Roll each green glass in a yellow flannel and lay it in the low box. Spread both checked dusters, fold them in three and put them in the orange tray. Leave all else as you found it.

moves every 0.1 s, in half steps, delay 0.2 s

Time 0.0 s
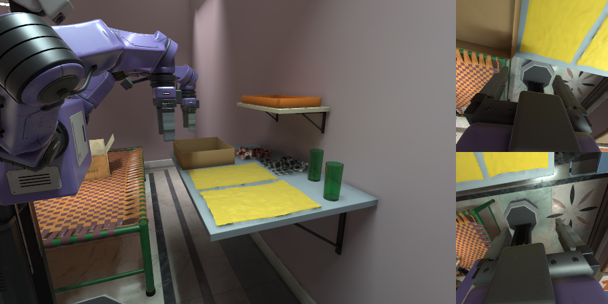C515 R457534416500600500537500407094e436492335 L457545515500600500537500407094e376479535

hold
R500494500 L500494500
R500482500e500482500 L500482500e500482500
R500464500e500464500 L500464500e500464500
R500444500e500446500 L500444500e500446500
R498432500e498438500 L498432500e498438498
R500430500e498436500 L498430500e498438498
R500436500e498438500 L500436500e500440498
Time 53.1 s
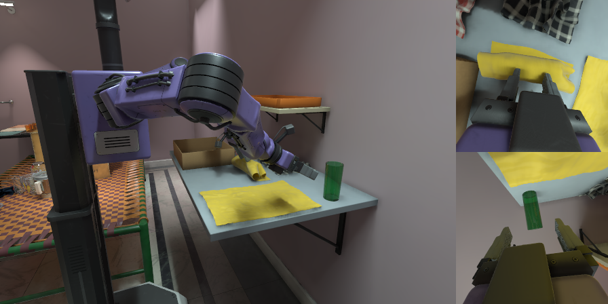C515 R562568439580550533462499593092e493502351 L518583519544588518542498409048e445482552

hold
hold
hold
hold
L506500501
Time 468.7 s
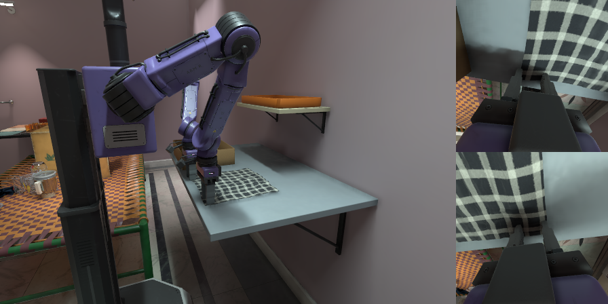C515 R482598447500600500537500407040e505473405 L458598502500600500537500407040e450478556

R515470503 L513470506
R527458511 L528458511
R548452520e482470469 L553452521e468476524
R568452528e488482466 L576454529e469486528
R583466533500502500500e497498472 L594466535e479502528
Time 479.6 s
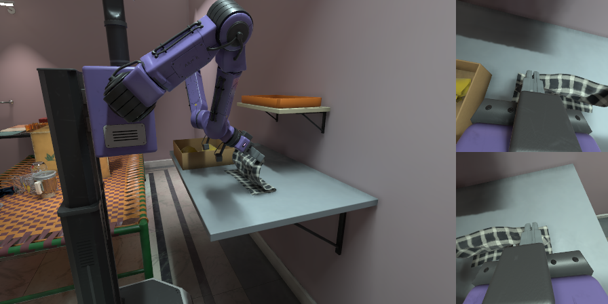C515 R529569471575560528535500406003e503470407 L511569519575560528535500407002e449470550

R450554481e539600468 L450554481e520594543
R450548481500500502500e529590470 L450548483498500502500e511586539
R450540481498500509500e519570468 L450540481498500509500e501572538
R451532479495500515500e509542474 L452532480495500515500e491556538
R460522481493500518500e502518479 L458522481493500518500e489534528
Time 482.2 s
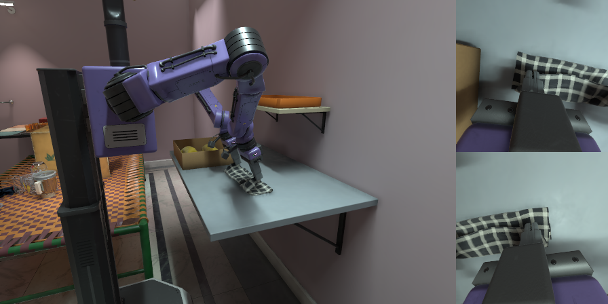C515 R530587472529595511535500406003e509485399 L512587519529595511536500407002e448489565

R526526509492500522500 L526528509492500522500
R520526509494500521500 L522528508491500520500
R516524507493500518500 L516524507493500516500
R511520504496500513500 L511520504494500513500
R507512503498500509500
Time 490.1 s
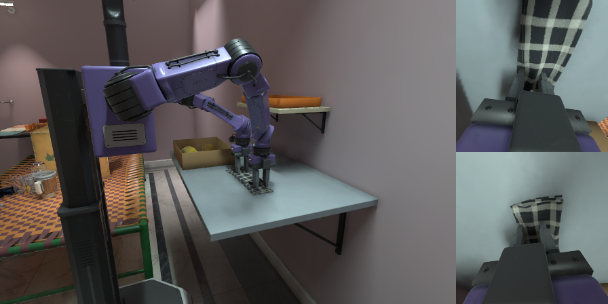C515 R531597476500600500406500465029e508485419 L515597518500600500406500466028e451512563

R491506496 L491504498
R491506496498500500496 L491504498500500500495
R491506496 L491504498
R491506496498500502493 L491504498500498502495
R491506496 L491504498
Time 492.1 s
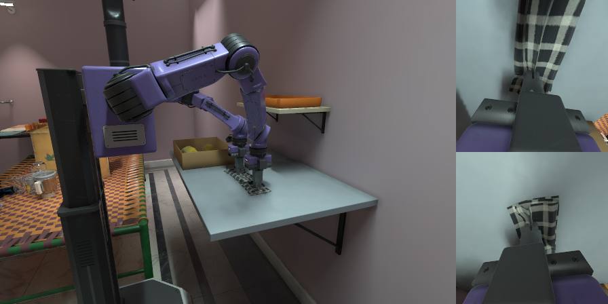C515 R528597475500600500406500465003e506482421 L512597517500600500406500465002e451511564

R500494498 L500492500
R500488498 L498486500
R498478498 L498478500
R496472499 L498472500e492490510
R496466499 L496468499
R496466499e489472496 L496466499
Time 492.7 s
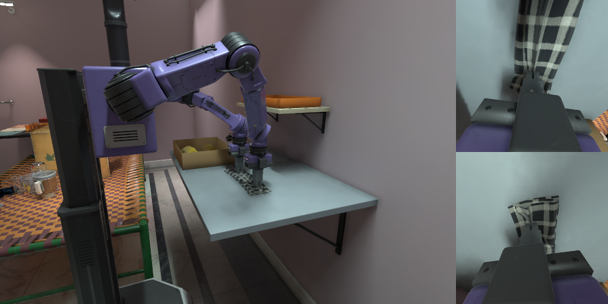C515 R528595475500600500406500465002e506480420 L511595517500600501406500465002e450509565

R496466499e488468500 L496466499
R496472499e487470506 L498470498
R496482499e491482504 L498482498
hold
hold
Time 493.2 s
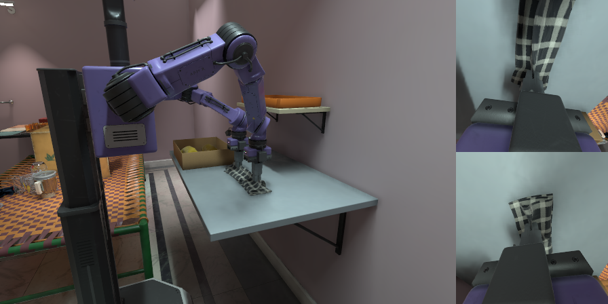C515 R527589474500600500406500465002e503474419 L511588517499600500406500465002e449506566

hold
R502510500 L500508500
R502518502 L500518500
R502532502 L500532500
R502540502 L502542502
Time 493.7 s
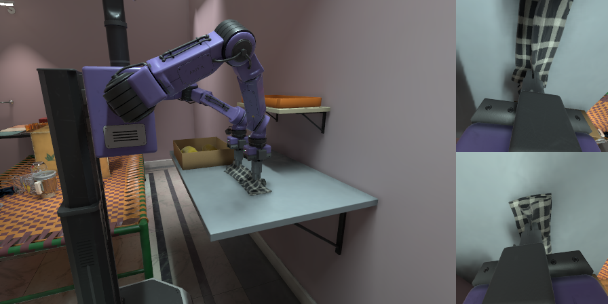C515 R527589474500600500406500465002e503475420 L511588516499600501406500465002e449506566

R502542500 L502542502e503530495
R502536500 L502538502e500526498
R500526500 L500526500
R500516500500500500510 L500516500500500498510
R502510502 L504508501
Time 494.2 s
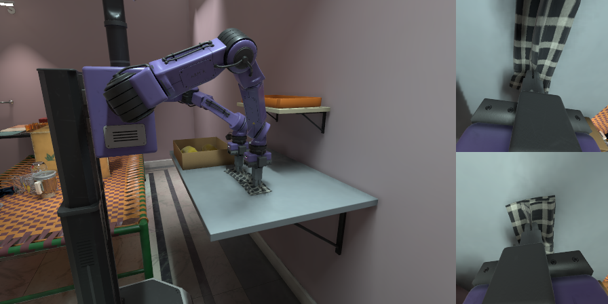C515 R527596474499600500406500465002e505479423 L511596517499600500406499465002e450511565

R509504502500500500510 L509504502500500500510
R513502504 L513502504
R515502505500500500510 L515502505500500500510
R515502505 L515502505
R515502505500500500510e506512497 L515502505500500500510
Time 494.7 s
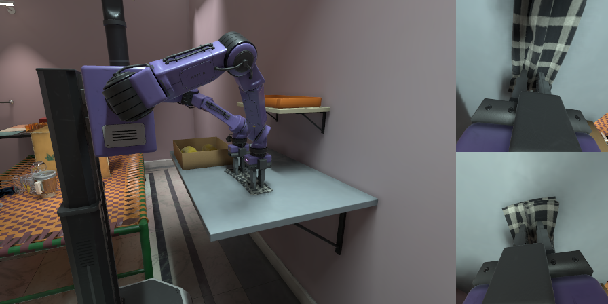C515 R528597475500600500406500465031e505481423 L512597517500600500406500465031e451511564

R515502505e506514497 L515502505
R515502505500500500511e506514497 L515502505500500500511
R515502505 L515502505
R515502505500500500504 L513502506498500502504
R513504506498500502500 L513504506497500505500
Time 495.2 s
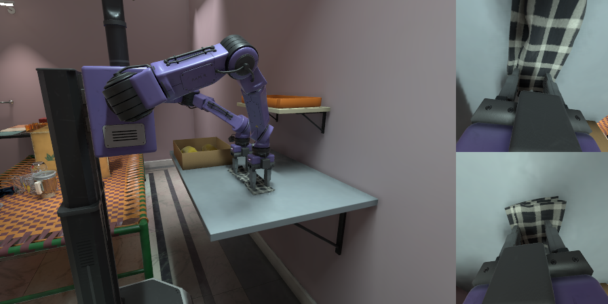C515 R531597476500600500406500465052e506482423 L515597518500600500406500465052e451512563

R511504504497500507500 L509504504497500507500
L507506503497500507500
R504506501 L502508502
hold
L500508502500500502500
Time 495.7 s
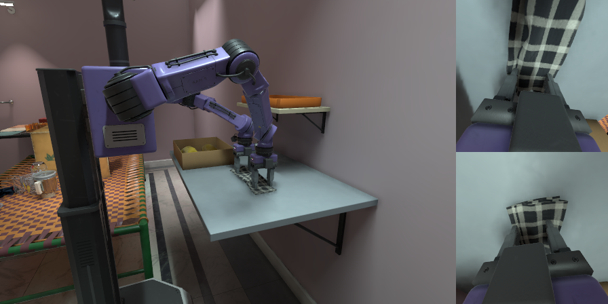C515 R533597477497600499406497465056e507485423 L517597519497600499406497465055e453512562

hold
hold
R500506500500500500492 L498508500500500502493
R496504499500500500490 L494506501500500502490
R493504497500500500490 L491506498500500502494
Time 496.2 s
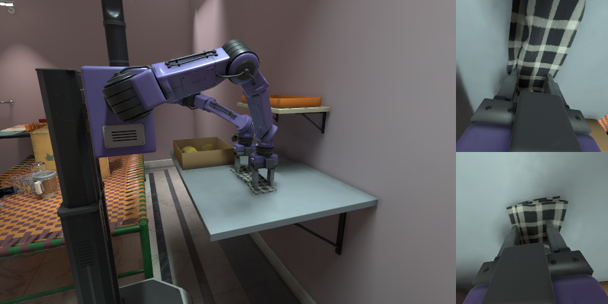C515 R533597477497600499406497465054e507485423 L517597519497600499406497465048e453513561

R489504496498500502490 L489506498498500502490
R491504496 L489504498498500502495
R491504496 L489504498
hold
R495502497
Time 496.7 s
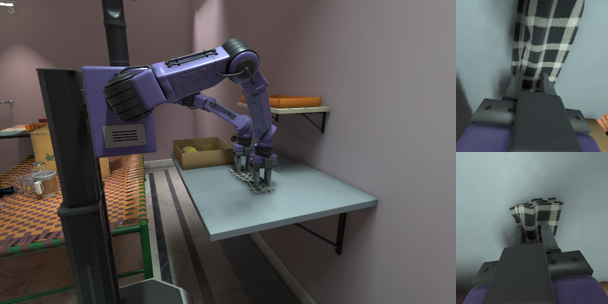C515 R532597476497600499406497465036e507484423 L516597518497600499406496465038e452512562

R496494499 L496496499
R498486498500500500512 L498486500500500500510
R504474501 L502476502
R509468502500500500520 L509468502500500500508
R511468504 L511470502
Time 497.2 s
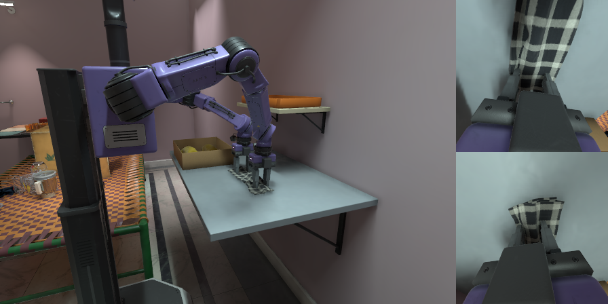C515 R531596476497600499406497465036e506483423 L515596518497600499406496465048e452511562

R511476504 L511474504e504496497
R509486504
L505494503
hold
hold
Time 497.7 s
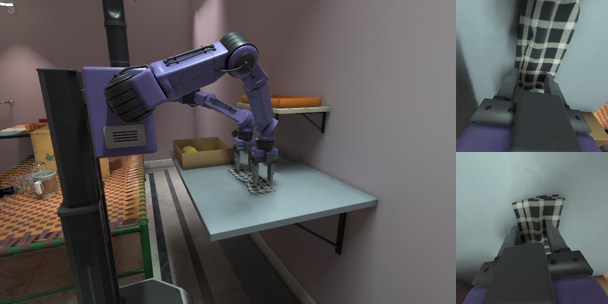C515 R533591477497600499406497465056e506481422 L517591519496600499406496465056e452509563

hold
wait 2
R504506501 L509506502
R511514504500500502500 L518514507500500502500
R513522506 L520522507
R513528506 L518528507
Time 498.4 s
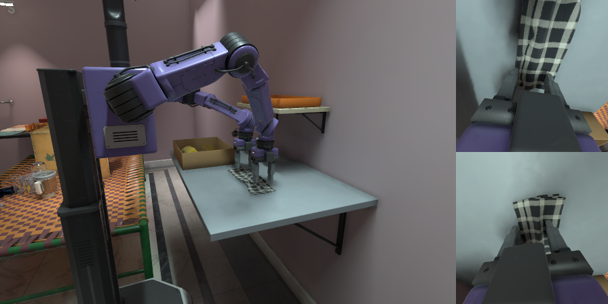C515 R534591477497600499406497465056e506482422 L518591519496600499406496465056e453510562

R509528502e509526504 L509528504
R504524501 L502524502
R500518500 L500518500
R500514498500500500495 L500514500500500500495
R498510498 L498510498
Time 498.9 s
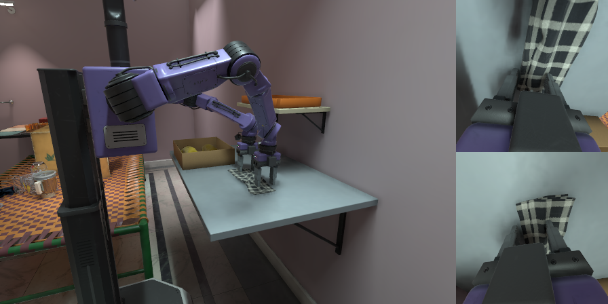C515 R536596478496600499406496465056e507486423 L520596520495600499406495466056e454512560

R496504499500500500494 L494506499498500500492
R491504498 L491504498
R491504496498500502492 L491502498498500502492
R489504496 L489502498
R491504498498502502495 L491504498501500504495
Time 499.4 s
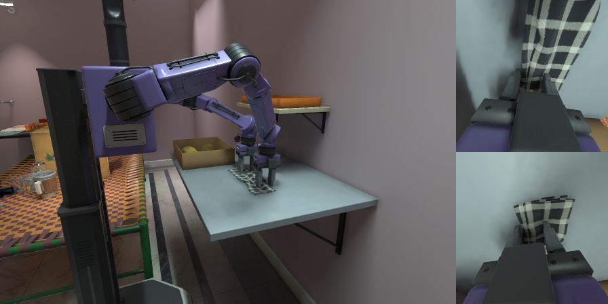C515 R535598477496600499406496465038e507487423 L520598520495600498406495466037e454513560

R491504496 L491504498
R491504496500500502493 L491504498500500502494e498508502
R491504496498500502500 L489502496498500502500
R491504498499500504496 L491504496498500502495
R491504498 L491502498499500504500
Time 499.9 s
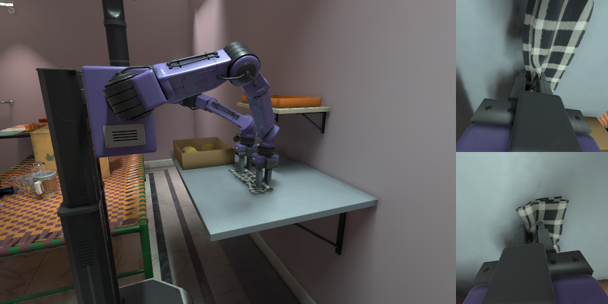C515 R533598477494600498406494466025e507486423 L518597519494600498406493466026e454513560

R491504498499500504500 L493502497
hold
R495504497
hold
hold
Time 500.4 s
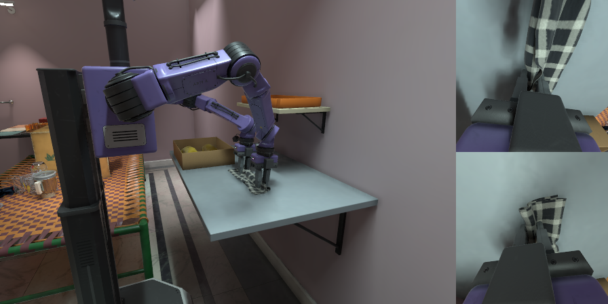C515 R532598477492600497407492465022e507486423 L517597519492600497407491465021e453513560

R495504497500500500492 L496502499500500500493
R491504496500500502490 L493502497500500500490
R489502496498500502490 L491502498500500500494
R489502494 L491502498500500500494
R489502496 L489502498500500500495
R489502496500500500500 L489502498
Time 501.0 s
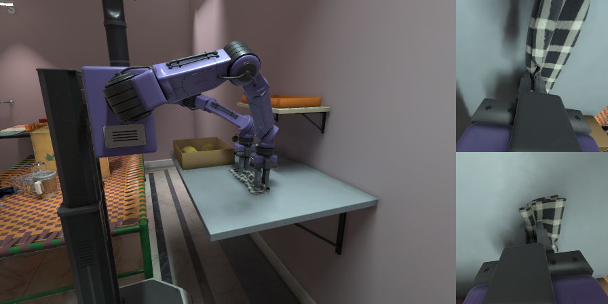C515 R531598476492600497407491465022e507486423 L516597518492600497407491465006e453513561

R493502495500500500493
R495502497500500500493
R500504498500500500495 L498502500
R500504498500500500495
hold
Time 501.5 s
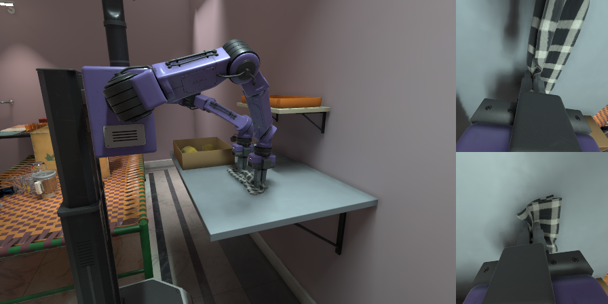C515 R529597475492600497407491465010e507485422 L514597518492600497407492465006e453513562

hold
hold
hold
hold
hold
hold
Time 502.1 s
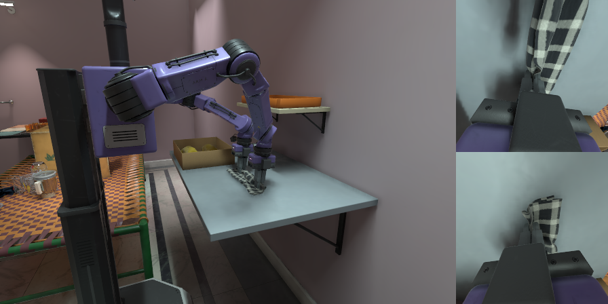C515 R529597475492600497407491465006e507485422 L514597518492600497407491465006e453513562

hold
hold
R500496500 L500494500
R500486500502500498500 L500486500502500498500
R500472500501500494500e494474489 L500472500501500496500
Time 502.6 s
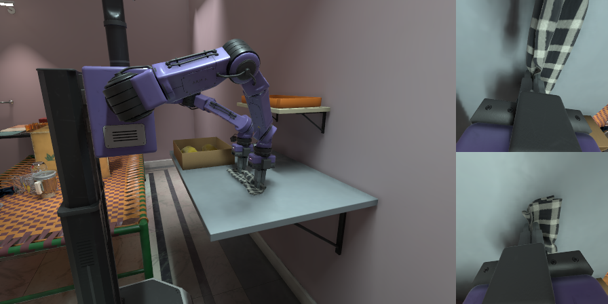C515 R529597475492600497407491465006e507485422 L514597518492600497407491465006e453512562

R500460498502500491500 L500460500502500491500
R498452498502500489500 L498452500502500491500
R498450498504500491500 L498452498504500491500e489472516
R498456500502500491500 L498458500503500493500e488482514
R500466500503500495490 L500468500503500493500e492486510
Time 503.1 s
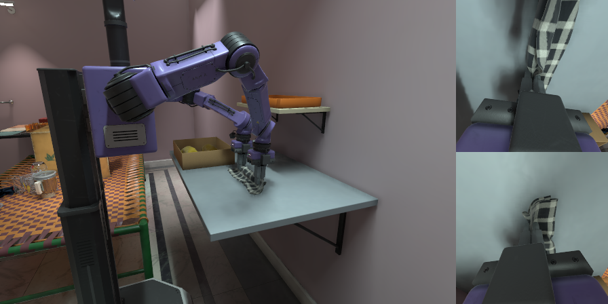C515 R529591475497600499406496465006e505478420 L514591518496600499406496465005e451507564

R500480500 L500480500
L500490500
L500496500500500500490
hold
L500500500
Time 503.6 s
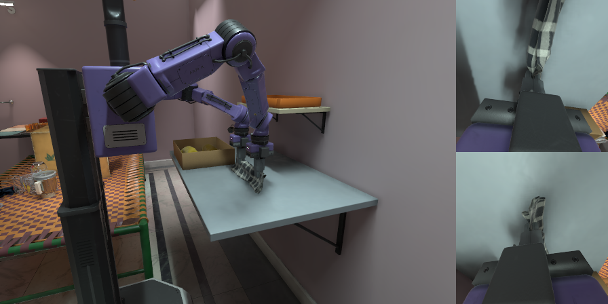C515 R529586475499600500406499465004e504474419 L514586518500600500406500465004e450505565

R500500500500500498500
hold
hold
hold
L500498500
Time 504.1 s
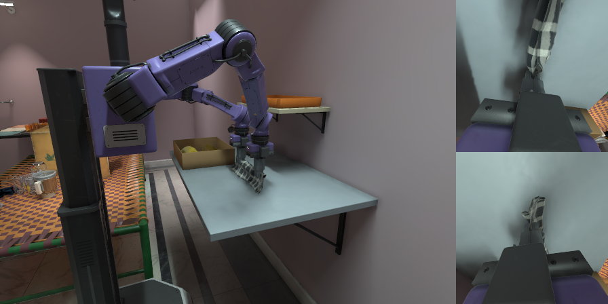C515 R529586475500600500406500465004e503474419 L514586518499600500406499465004e450505565

R500490500e500492498 L500490500e500490500
R500476500e500478498 L500476500e500476500
R500456500e500460498 L500456500e498458500
R498440498e497444496 L498440500e498444502
R498436498e498440498 L498436500e498440502
R498438498e498442498 L498438500e498440500
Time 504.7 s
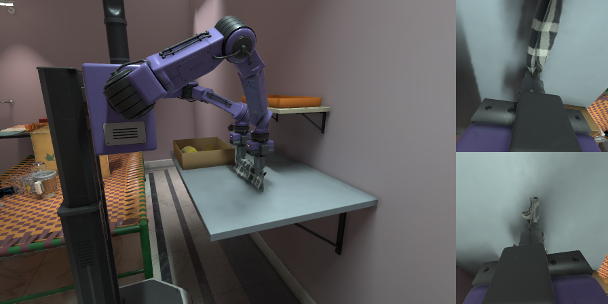C515 R529581475500600500406500465004e503468419 L514581518499600500406499465004e450500566

R500448500e500448500 L500448500e500448500
R500448500e500450500 L500448500e500448500
R500452500e502452502 L500452500e500452500
R500452500e502450502 L500452500e500450500
R500460500e505454505 L500460500e502454500
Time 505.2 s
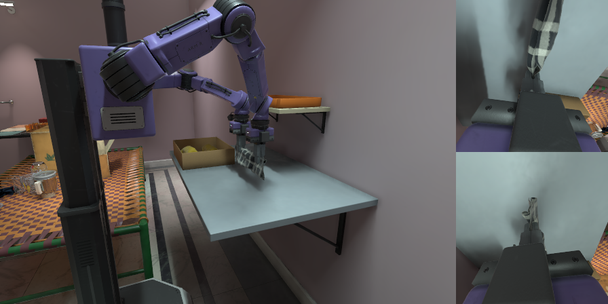C515 R529569475500600500406500465004e503457418 L514569518499600500406499465004e450489566

R500474500 L500474500
hold
hold
hold
hold
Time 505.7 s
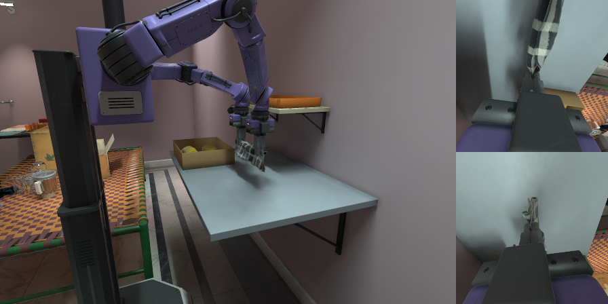C515 R529564475500600500406500465004e503451419 L514563518499600500406499465004e450483565

hold
R496486503 L497488505
R495474507 L496474509
R493454516500498500500 L493456516
R490442520 L491442520
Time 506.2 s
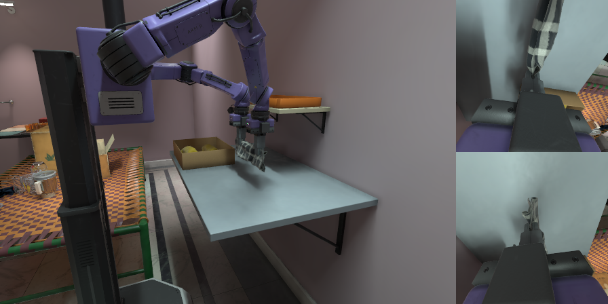C515 R529563475500600500406500465004e503450419 L514563518499600500406499465004e449482566

R488434525498496500500 L488434525e474466523
R487432527 L487430529e472466524
R487432531498496500500 L487432531502500498500e472472524
R487432531 L488434533
R486434535500496500500 L486436533
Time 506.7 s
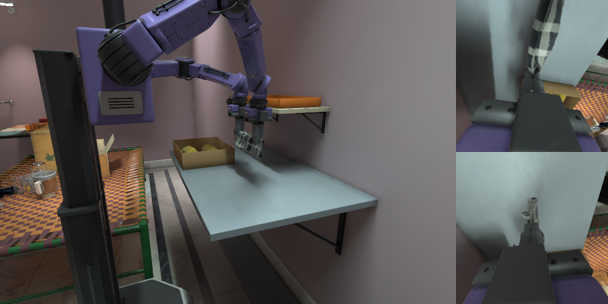C515 R527552479500600500407500464004e500446419 L512552522500600500406500465004e446477569

R484434535 L486434535
R483436540e473474519 L483436538
R483438540500498500500e471474522 L483438542
R481440542 L482440544
R482440544500496500500 L482440546
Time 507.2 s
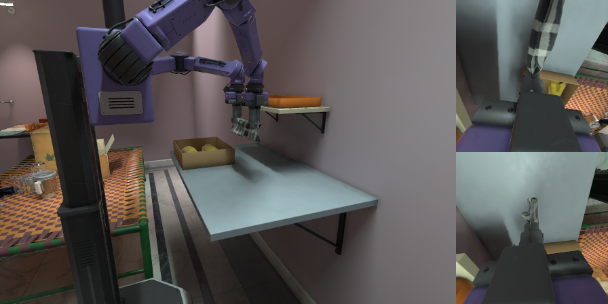C515 R524537487500600500408500462004e494439422 L509537529501600501406501465004e438469575

R482440546e469480528 L482440546
R482440546e467480531 L482440546
R482440544500498500500e469482530 L482440544500502502500
R481440542 L482440544
R483440542500496500500 L483438542e470486512
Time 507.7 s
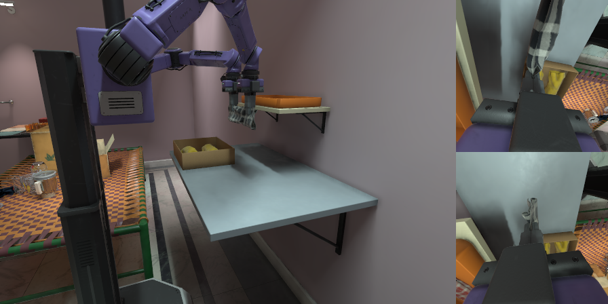C515 R520525496500600499408500460004e488435427 L505525539501600500406501465004e430465578

R485438539 L485438539
R487436537 L487436537
R486434533500498500500 L486434535
R485434531500496500500 L485432531
R487432529 L485432531
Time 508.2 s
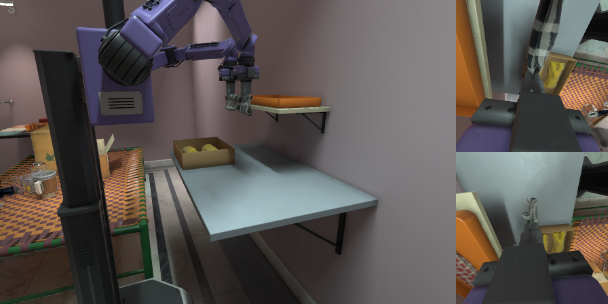C515 R517513505500600500409500459004e484433431 L502513547500600500406500466004e424461580

R487430529500496500500 L487432529
R489430528500496500500e491500516 L489432528e486480499
R489430527 L489430527
R491432526500496502500 L491430526
R491442520 L492440522
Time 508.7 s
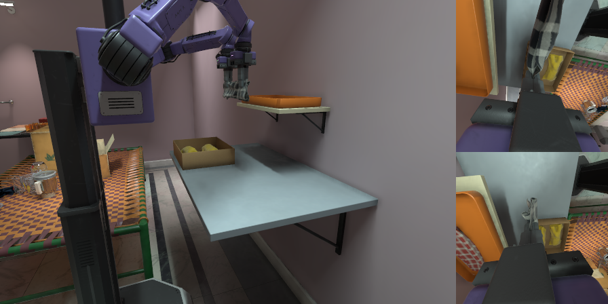C515 R514498511500600500410500456004e481432435 L499499553500600500406500466004e420456580

R493454516 L493452516
R496470509500498500500 L496472509
hold
hold
hold
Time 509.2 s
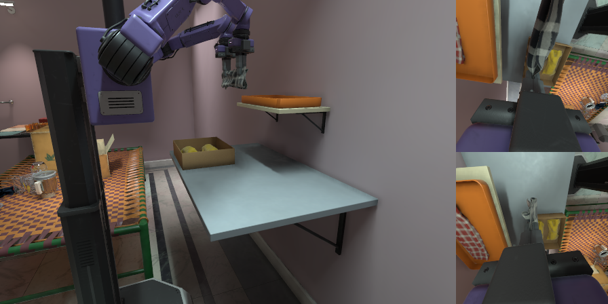C515 R513489514500600500411500455004e479433438 L498489557500600500406500466004e419453579

hold
hold
hold
B502500500
B512500500
B528500500
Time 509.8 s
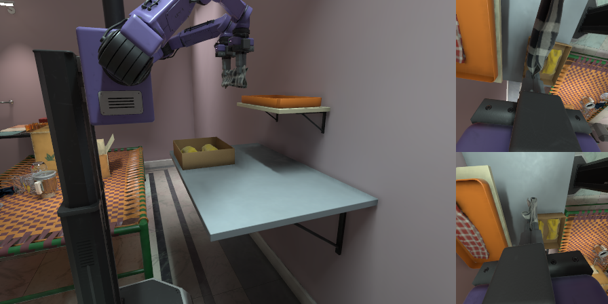C515 R513488515500600500411500455004e479433438 L498488557500600500406500466004e419452579

L507502503 B543500500
B554500500
B559500499
B558500499
B549500499
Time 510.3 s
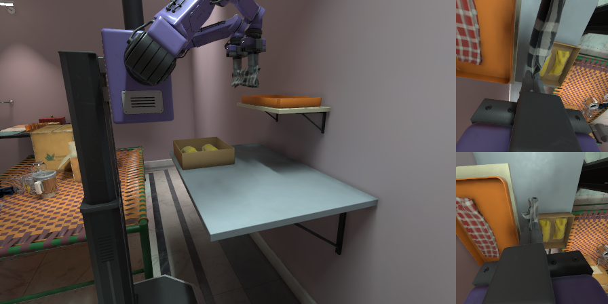C515 R533488522500600500411499455004e499433446 L518488565500600500406500466004e439452586

B536500500
B520500500
hold
hold
hold
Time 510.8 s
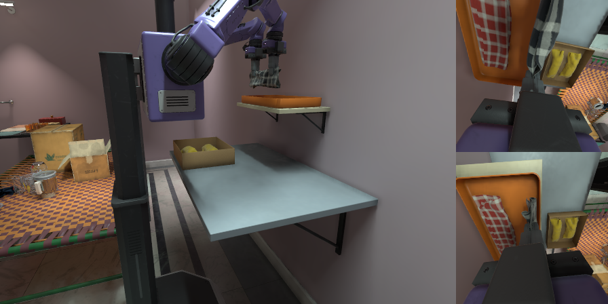C515 R548489528499600499411499455004e513433451 L533489571500600500406500466004e454452592

hold
hold
hold
hold
hold
